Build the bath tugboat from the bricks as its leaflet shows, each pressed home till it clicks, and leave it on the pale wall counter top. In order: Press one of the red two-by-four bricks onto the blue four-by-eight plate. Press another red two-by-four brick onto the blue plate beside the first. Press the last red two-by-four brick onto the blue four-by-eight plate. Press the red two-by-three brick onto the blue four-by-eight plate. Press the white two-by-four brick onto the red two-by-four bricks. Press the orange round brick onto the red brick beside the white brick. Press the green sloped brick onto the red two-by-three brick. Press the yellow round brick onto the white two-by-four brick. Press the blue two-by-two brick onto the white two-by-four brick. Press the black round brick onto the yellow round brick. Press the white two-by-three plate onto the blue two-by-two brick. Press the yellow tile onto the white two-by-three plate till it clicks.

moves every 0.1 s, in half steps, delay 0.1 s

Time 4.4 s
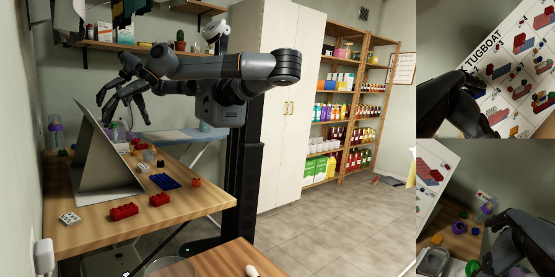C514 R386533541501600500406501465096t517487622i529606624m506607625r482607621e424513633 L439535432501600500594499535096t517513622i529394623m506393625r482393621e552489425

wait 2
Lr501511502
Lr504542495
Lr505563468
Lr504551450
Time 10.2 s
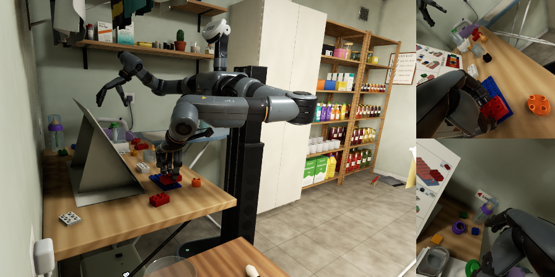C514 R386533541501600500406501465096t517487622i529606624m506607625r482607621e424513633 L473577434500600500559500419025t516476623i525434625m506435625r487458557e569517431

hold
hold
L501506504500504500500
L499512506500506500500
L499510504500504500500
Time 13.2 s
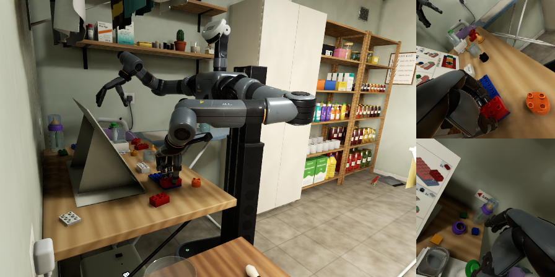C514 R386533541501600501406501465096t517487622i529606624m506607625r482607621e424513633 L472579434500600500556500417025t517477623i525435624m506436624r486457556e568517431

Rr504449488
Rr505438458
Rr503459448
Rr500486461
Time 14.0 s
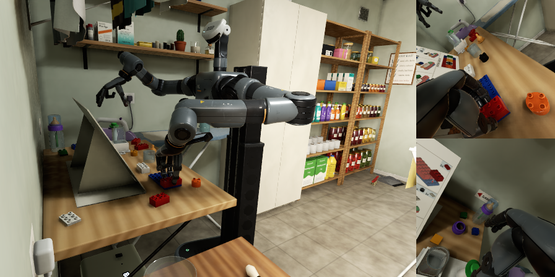C514 R386533541501600501406501466096t517488622i529606624m506606625r487540567e424513633 L472579434500600500556500417026t517477623i525435624m506436624r486457556e568517431

R511514527500518500500t500512502i499489501m500488500 L500510500t500501500i500499500m500499500
R528522546500526500500t500510501i499488500m500488500 Lt500501500i500499500
R545530561500530500500t500511500i499489500m500488500 Lt500501500i500498500m500498500
R552550568500528502500t500509500i499488500m500488500 Lt500501500i500498500m500498500
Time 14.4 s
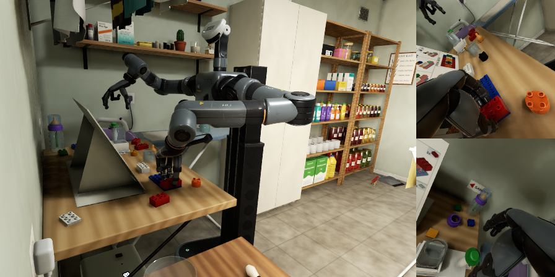C514 R391538551501600500401501484073t517501624i528590625m506592625r487540567e430511641 L472581434500600500556500417030t516480624i525433625m506434625r486457556e568517431

R555572572500524500500t500510500i499490500m500489500 L500498500t500504500i501494500m500493500r500501502
R550588566500518500500t500509500i500496500m500495500 L500486500t500506500i501492500m500491500r500501505e502490500
R540598556500514500500t500502500i500497500m500496500 L502472500t500503500r500501505
R530606542500510498500t500502500m500498500 L508466490i500496500m500496500r500501505
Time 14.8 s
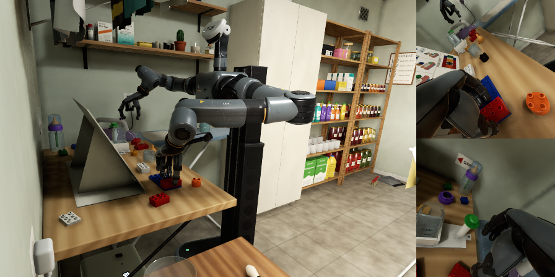C514 R402557565499600500400499499054t517511624i527582625m506582625r487540567e445506654 L473577434500600500556500417043t516485624i526425625m506425625r487458560e569516431

R519602525500506498500t500500499e521522515 L520464476t500499500r500501505
R508578513t500507499i500496499m500496499r500500498 L541464454t500499500r500501505
R503548504t500502500i500500499m500500499r500499500 L556464435
R502522500i500501500m500501500r500500501 L563466430e523500518
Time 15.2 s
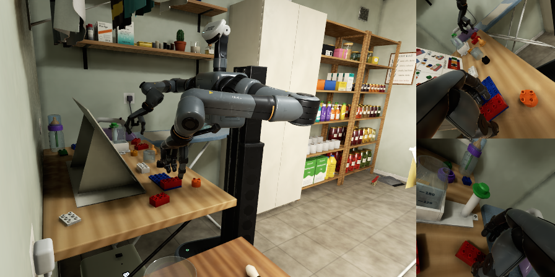C514 R405574569500600499400500502047t517515623i526578624m506578624r487540566e448510656 L481569425499600500556500417043t517484624i526424625m506424625r487459566e574519435

Rr500500501 L558472435
L541486454
L524498474
L510502490
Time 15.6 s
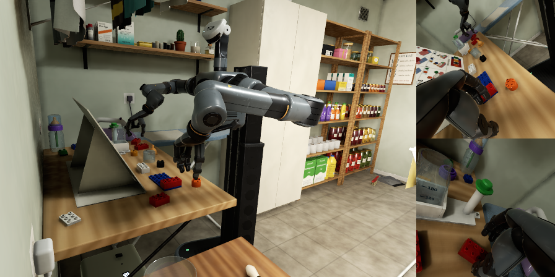C514 R405575569500600500400500502050t517513624i527580624m506580624r487540567e448511655 L490566415499600500556501417043t517483624i526424625m506424625r487459567e577519437

hold
L500500500
hold
R500504500t500503500i500497500m500497500
R498522502502502500500t500505500i500495500m500495500
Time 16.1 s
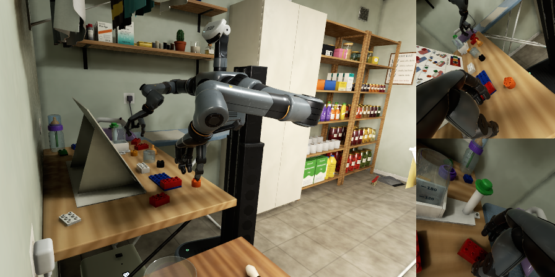C514 R405575569500600500400500502049t517514624i527580625m506580624r487540567e448511655 L491566415500600500556500417043t517483624i526424625m506424625r487459567e576519437

R496540503t500505500
R498536502t500505500i500495500m500495500
R500524500t500504500i500495500m500495500
Rt500504500i500495500m500495500
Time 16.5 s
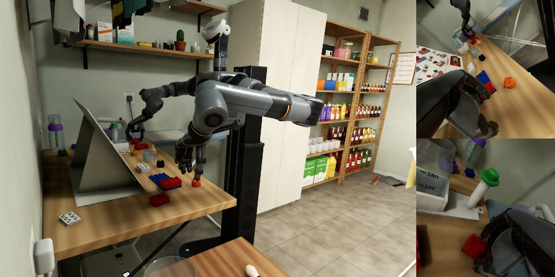C514 R404582569500600501400500502037t517520624i526573625m506573624r487540567e447516655 L490566415500600500556500417043t517483624i526424625m506424625r487459567e576519437

Rt500504500i500496500m500495500
R500500502t500505500i500496500m500495500
Rt500505500i500496500m500495500
Rt500500499i500495500m500501500
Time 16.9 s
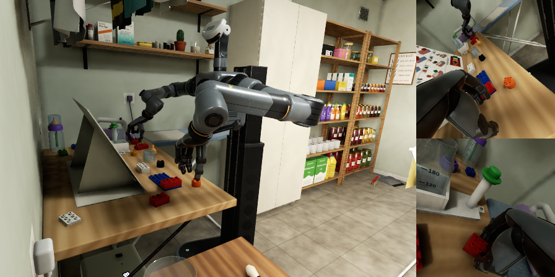C514 R404583569500600500400500502029t517523624i526569625m506568625r487540567e447516655 L491566415500600500556500417043t517483624i526424625m506424625r487459567e576519437

R500498500t500508498i500497499m500497499
R500484500t501521494i499492498m500491497r500500497
R502464498t503533489i499487496m500486494
R505446493t504533488i499485495m500484494r500500497
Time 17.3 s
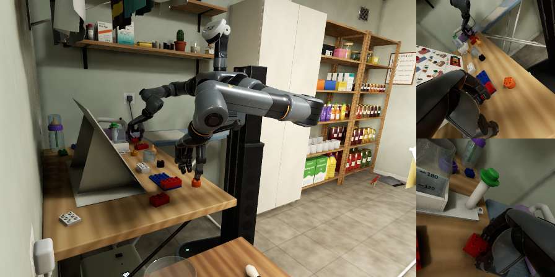C514 R404579569500600500400500502026t516526623i525568625m506568624r487540565e447514655 L490566415500600500556500417043t517483624i526424625m506424625r487459567e576519437

R509436482500496500500t504533488i499483495m500483493r500500497
R524438453498488498500r500500497
R542442424495482497500r500500497
R550450404495480497500r500500497
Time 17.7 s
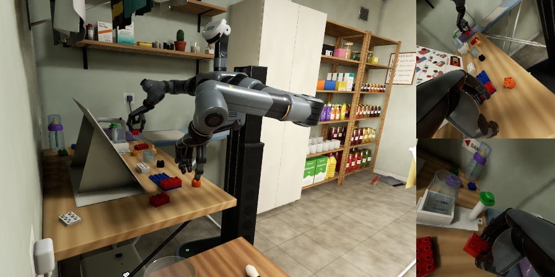C514 R410565559501600498400501494025t516526623i525568624m506568624r487540561e441515651 L491566415500600500556500417043t517483624i526424625m506424625r487459567e576519437

R555460395497478496500e421572408
R556470389497476496500t505533488r500501497e420562392
R555478385498476498500e418518380
R555488385500476502500e421472374
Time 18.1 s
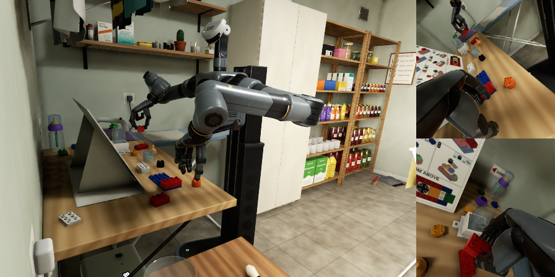C514 R422558535504600497403503477025t516526623i525568624m506568624r487541558e424526627 L490566415500600500556500417043t517483624i526424625m506424625r487459567e576520437

R555496385501476504500r500501499e435458371
R553504383501478504500e452462366
R550510382503480504500e468464361
R550514382502480502500e486470364
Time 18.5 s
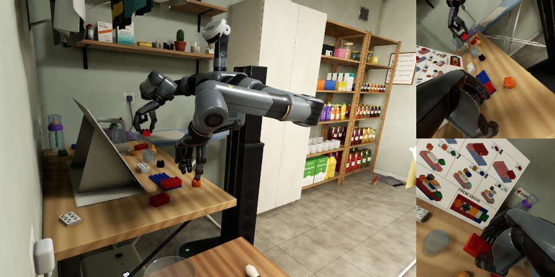C514 R434559509500600500408500461025t516526623i525568625m506568624r487542557e412517596 L491566415500600500556500417043t517483624i526424625m506424625r487459567e577519437

R549518384500482502500
R549520384500486500500
R549520384498488500500
R547522384498488498500e539514396
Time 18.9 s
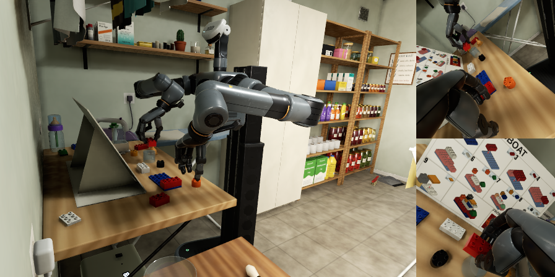C514 R445563483499600502413500450025t516526623i525568625m506568624r487542557e416515568 L491566415500600500556500417043t517483624i526424625m506424625r487459567e576519437

R547524384498488498500e544496401
R547526384496490499500e550484404
R545528385496492499500e560502412
R544534391495494497500e565498420
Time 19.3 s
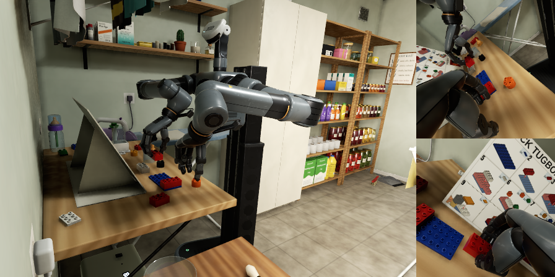C514 R456569458499600502417500444025t516526623i525568625m506568624r487542557e428515546 L491566414500600500556500417043t517483624i526424625m506424625r487459567e576519437

R538538402495494497500e566472426
R524536431e554470446
R512528463495498497500e528482475
R502514486495498497500t506533488r500501500
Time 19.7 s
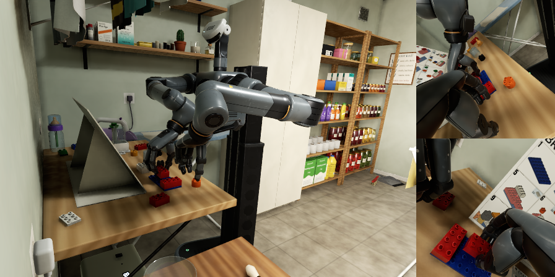C514 R463577442499600501419500441025t516526623i525568625m506568624r487542557e440509534 L491566414500600500556500417043t517483624i526424625m506424625r487459567e576519437

R497504496
hold
hold
R497506496498498500500
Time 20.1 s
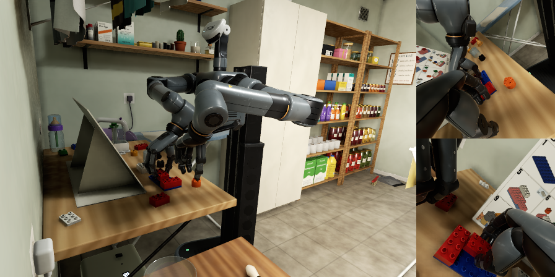C514 R462578442500600500420500441025t518526624i525568625m506567624r486543557e440509534 L490566415500600500556500417043t517483624i526424625m506424625r487459567e576519437

R495510495498494500500e498494500
R495510497e502492498
R498506498
R502506500
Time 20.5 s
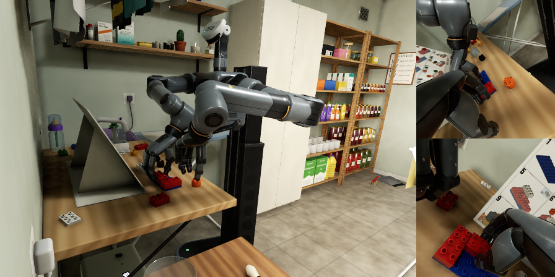C514 R462580441500600499421500438025t518526624i525568625m506567624r486543557e441509534 L490566415500600500556500417043t517483624i526424625m506424625r487459567e576519437

R502506502
hold
R500504500
hold
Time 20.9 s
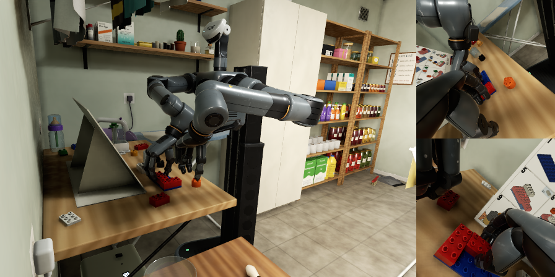C514 R462580441500600499421499438025t518526624i525568625m506567624r486543557e441509534 L491566415500600500556500417043t517483624i526424625m506424625r487459567e576519437

hold
R500510500t503533488m500485494
R500518500
R500526500
R498530500
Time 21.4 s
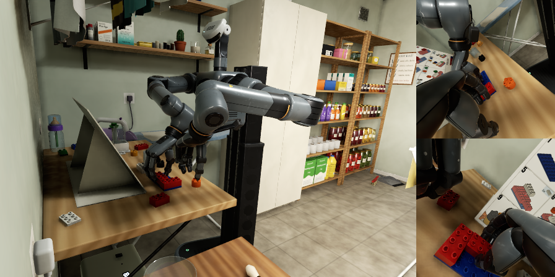C514 R462581441500600499421499439025t518526624i525568625m506567624r486543557e441510533 L491565415500600500556500417043t517483624i526424625m506424625r487459567e576519437

R498526500
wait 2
R498524500
R498514500
R500504500
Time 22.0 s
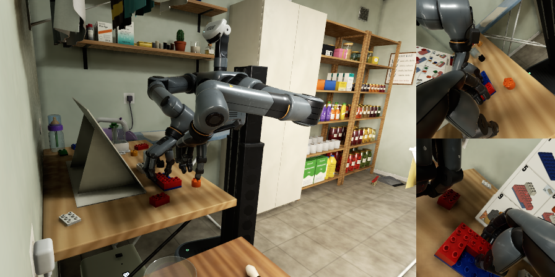C514 R462581441500600498421499439025t518526624i525568624m506567624r486543557e441510533 L491566415500600500556500417043t517483624i526424625m506424625r487459567e576519437

R500498500
R498494500
R500492500
hold
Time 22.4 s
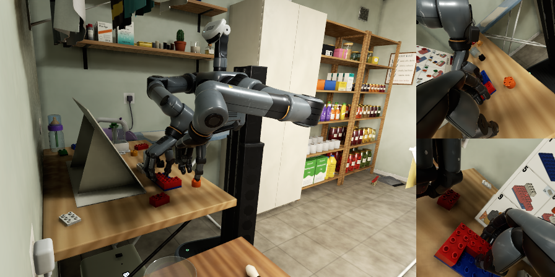C514 R462581441500600499421500438025t517526624i525568625m506567624r486543557e441509534 L490566414500600500556500417043t517483624i526424625m506424625r487459567e576519437

R500498502
hold
hold
hold
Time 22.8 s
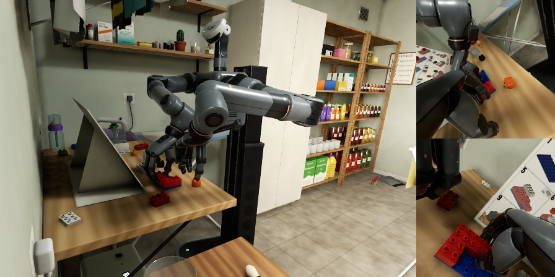C514 R462580441500600499421499438025t517526624i525568625m506567624r486543557e441509534 L491566414500600500556500417043t517483624i526424625m506424625r487459567e576519437

R500500500t503531488i499485495
R500504500t501516496i499493498m500493498
R500506500t500499500i500500501m500499500
R500504500i500501500m500501500
Rt500499500i500501500m500501500
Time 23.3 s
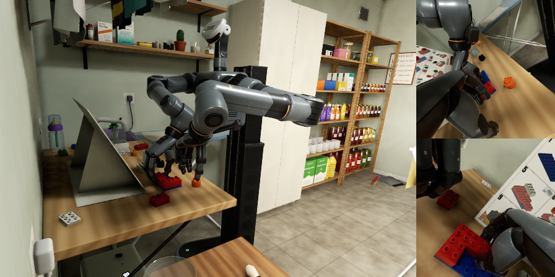C514 R462581441500600499421500438028t517524624i525569625m506568625r486543557e441509533 L491566414500600500556500417043t517483624i526424625m506424625r487459567e576519437

Rt500499500i500502500m500502500
R500498502t500498500i500503500m500503500
R500486502t500492500i501507500m500508500r500498504
R500474502500502500500t500494500r500498506
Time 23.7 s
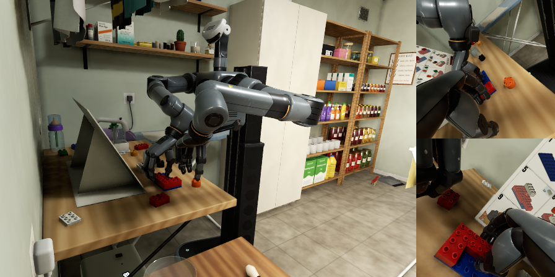C514 R462580441500600499421499438036t517520624i526573625m506573625r487542558e441508534 L491566414500600500556500417043t517483624i526424625m506424625r487459567e576519437

R502468510500508500500i500503500m500504500r500498507
R506468525500518500500r500499505e498464498
R513474553500538500500r500500504e502458498
R517482574502556500500t500501500e504466499
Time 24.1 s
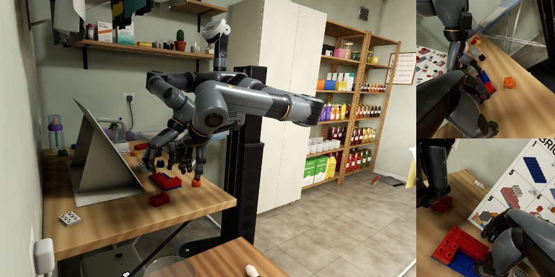C514 R463573447500600499412499452043t517516624i526576625m506577625r487540565e440502534 L490566414500600500556500417043t517483624i526424625m506424625r487459567e576519437

R518486580502560500500
R517488574502556500500r500500501e504484499
R512496555502542500500
R506506532502524500500
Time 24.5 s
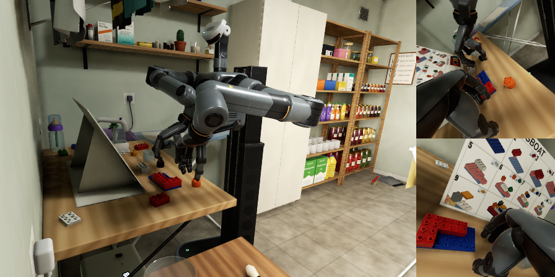C514 R466571462500600499401500490042t517517624i526576625m506577625r487541567e440498534 L491566415500600500556500417043t517483624i526424625m506424625r487459567e576520437

R503506516502510500500
hold
hold
hold
Re502500498 L500498500e500492500
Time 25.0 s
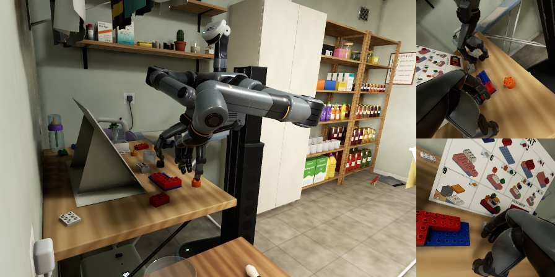C514 R467572464500600500400500494042t517517624i526576625m506577625r487541567e441498534 L491566415500600500556500417043t517483624i526424625m506424625r487459567e576520437

R500492500e502492498 L500492500e500486500
R500478500e502478500 L500478500e500476500
R500464502e500468500 L500464502e500468500
R500452502e500458500 L500452502e500462500
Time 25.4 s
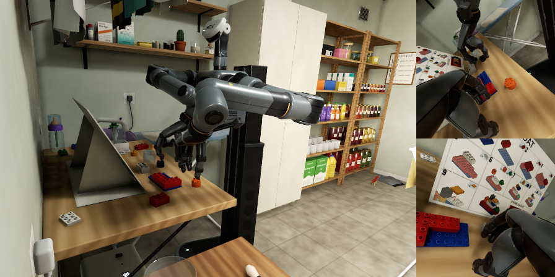C514 R467568464500600500400500494042t517517624i526576625m506577625r487541567e440494534 L491562414500600500556500417043t517483624i526424625m506424625r487459567e577515437

R500452500e500458500 L500452502e498462500
R500456500e500458500 L500456500e498460498
R500464500e502462500 L500464500e500460500
R500466500e500464500 L500466500e500464500
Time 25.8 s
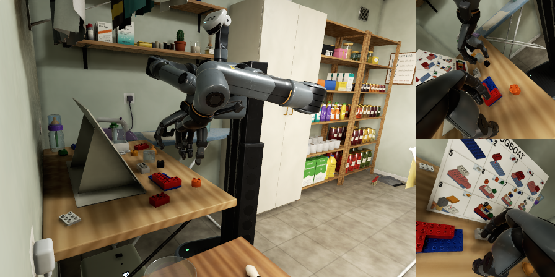C514 R467558464500600500400500494042t517517624i526576625m506577625r487541567e440485534 L491552414500600500556500417043t517483624i526424625m506424625r487459567e576506437

R500464502e500464500 L500462500e498464500
R500460502e500460500 L500458500e500460500
R500460500e502460500 L500462502e500460500
R498464500e500464500 L500466502e500464500
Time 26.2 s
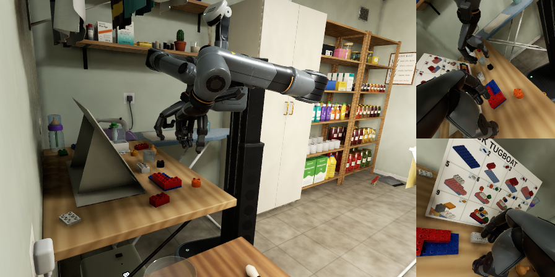C514 R467550464500600500400500494042t517517624i526576625m506577625r487541567e441476534 L491543414500600500556500417043t517483624i526424625m506424625r487459567e576498437

R500474500e500470498 L500474500e500464500
R500488500e502482498 L498488500e500474500
Le500490500
L500500500
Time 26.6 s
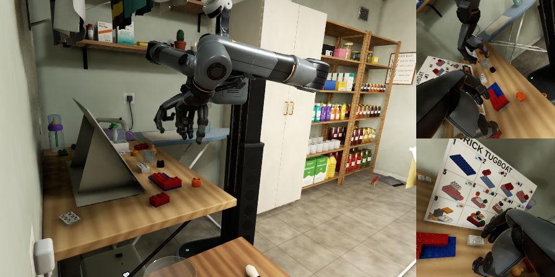C514 R467545464500600500400500494042t517517624i526576625m506577625r487541567e441472533 L490539415500600500556500417043t517483624i526424625m506424625r487459567e576492437

hold
hold
hold
B500500508
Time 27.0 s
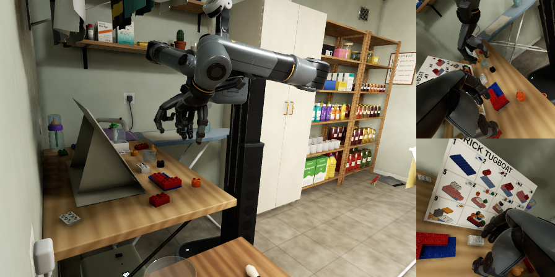C514 R467545464500600500400500494042t517517624i526576625m506577625r487541567e441472534 L490539414500600500556500417043t517483624i526424625m506424625r487459567e576492437

B500500523
R502500500 L502498500 B500500542
L506500499 B500500556
L508500499 B500500563
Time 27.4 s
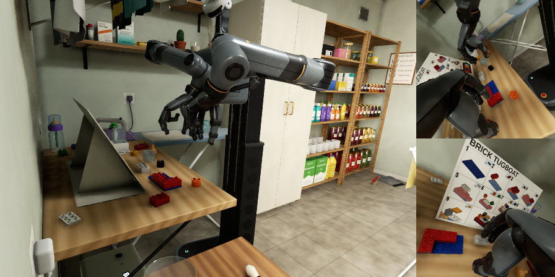C514 R476545458500600500401500483042t517517624i526576625m506577625r487541567e443472524 L505539412500600500565500424043t517483624i526424625m506424625r487459567e588492444

B500500566
B500500563
R498498502 B500500554
B500500542
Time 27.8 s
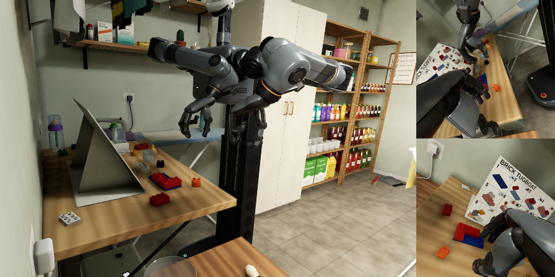C514 R495545451500600500406500465042t517517624i526576625m506577625r487541567e449472509 L532539411500600500578500437043t517483624i526424625m506424625r487459567e607493458

B500500526
L496500501 B500500510
R496500501 L494500499
hold
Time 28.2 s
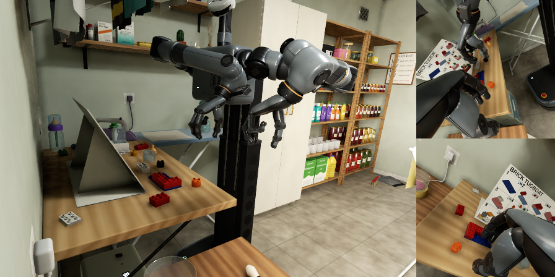C514 R500545450500600500408500460042t517517624i526576625m506577625r487541567e451472506 L539539411500600500581500441043t517483624i526424625m506424625r487459567e612492462

hold
hold
hold
hold
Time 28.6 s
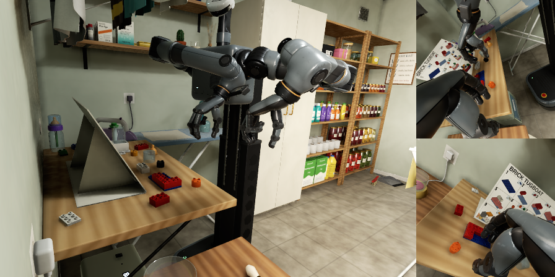C514 R499545450500600500408500460042t517517624i526576625m506577625r487541567e451472506 L538539411500600500581500441043t517483624i526424625m506424625r487459567e611492461

hold
hold
Rt499499500i500502500m500498499
Rt500492501i501510502m500487493
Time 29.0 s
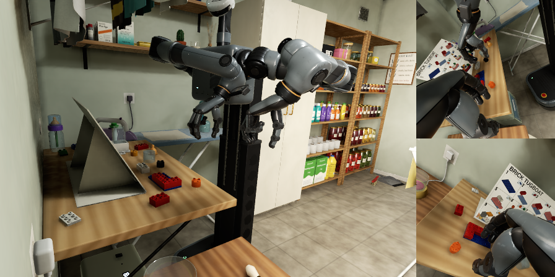C514 R499545450500600500408500460042t517517624i526576625m506576625r487541567e451472506 L538539411500600500581500441043t517483624i526424625m506424625r487459567e611492461

Rt500481501i502520501m500472477
Rt500475499i502521499m500473463
Rt500478497i502518497m500483462
Rm500494478
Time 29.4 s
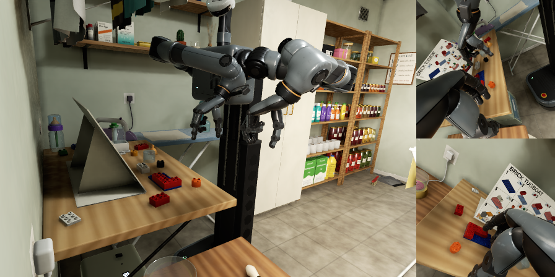C514 R499545450500600500408500460064t517493624i528600625m506546587r487541567e451472506 L538539411500600500581500441043t517483624i526424625m506424625r487459567e611492461

Rm500497491
Rm500499495
hold
hold
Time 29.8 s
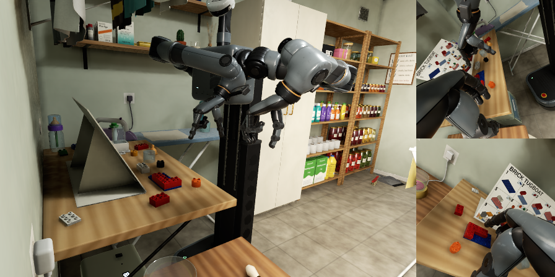C514 R499545450500600500408500460071t517487622i529605624m506544575r487541567e451472506 L538539411500600500581500441043t517483624i526424625m506424625r487459567e611492461

R502502502500500498500
R507504507502502489500
R514508512504504479500e483506505
R522512519505508471500e477504508
R530512523505512461500e470506511
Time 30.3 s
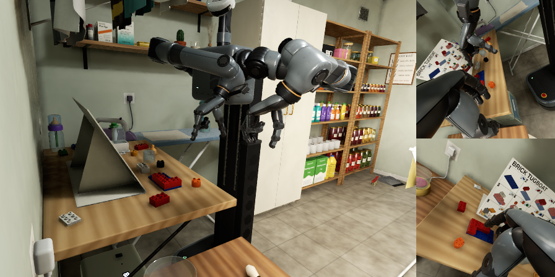C514 R502546451511599501408511462071t517487622i529605624m506544575r487541567e448473507 L538539411500600500581500441043t517483624i526424625m506424625r487459567e611492461

R540508530508516450500e456516518
R549498534512522441500e451520521 Le500498500
R555486535515528432500e446518526
R559472534515536424500e443526532
